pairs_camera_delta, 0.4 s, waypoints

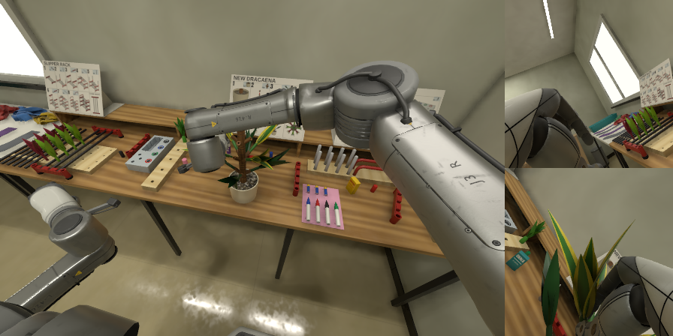R -106 -52 679, 20 35 92, -21 -90 39, 0, tips 17 40 134, 18 61 135, 7 49 68, -11 46 61. L -553 88 564, -55 17 82, 63 73 28, 14, tips 15 -29 134, 17 -72 135, 7 -47 80, -11 -44 71. Base. Camera 713, 0 -73 -69

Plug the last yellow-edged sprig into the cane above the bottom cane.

R: position x=+8 y=+1 z=+9 rotation rx=-0.8 ry=-0.2 rz=+0.8 grip=+1 thumb thumb_x=+1 thumb_y=+10 thumb_z=-4 index index_x=+2 index_y=-10 index_z=-4 middle middle_x=+0 middle_y=+0 middle_z=+0 ring ring_x=+0 ring_y=-1 ring_z=+0 | L: position x=+0 y=+0 z=+0 rotation rx=+0.0 ry=-0.1 rz=+0.1 grip=-1 thumb thumb_x=+0 thumb_y=+0 thumb_z=+0 index index_x=+0 index_y=+0 index_z=+0 middle middle_x=+0 middle_y=+0 middle_z=+0 ring ring_x=+0 ring_y=+1 ring_z=+0 | base forward=+0 left=+0 turn_left=+0.0
